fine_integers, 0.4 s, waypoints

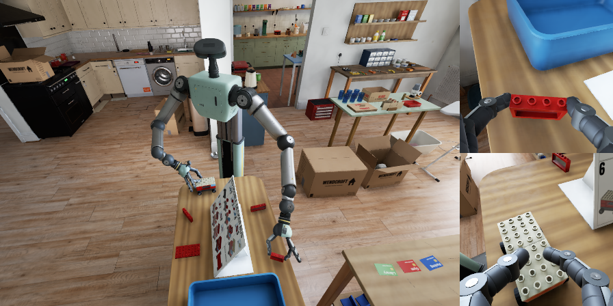R 390 57 914, -28 77 -58, 94 34 1, 15, tips 0 -17 145, 23 102 130, 0 15 146, -23 102 130. L 596 682 873, 81 17 -56, 20 -98 0, 57, tips 0 41 145, 23 -95 135, 0 -34 146, -23 -98 133. Base. Camera 1130 754 1883, -68 -41 -61, -50 86 -3
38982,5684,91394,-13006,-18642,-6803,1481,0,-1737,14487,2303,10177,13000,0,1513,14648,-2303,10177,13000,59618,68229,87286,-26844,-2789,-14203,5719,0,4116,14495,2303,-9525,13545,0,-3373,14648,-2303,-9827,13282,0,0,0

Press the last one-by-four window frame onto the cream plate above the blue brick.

38857,5580,91401,-12991,-18658,-6789,1539,0,-1725,14542,2303,10300,12921,0,1581,14671,-2303,10301,12921,53014,62116,91216,-26846,-2751,-14253,4219,0,1016,13695,2303,-8970,13939,0,827,12948,-2303,-8907,13977,-1,7,2
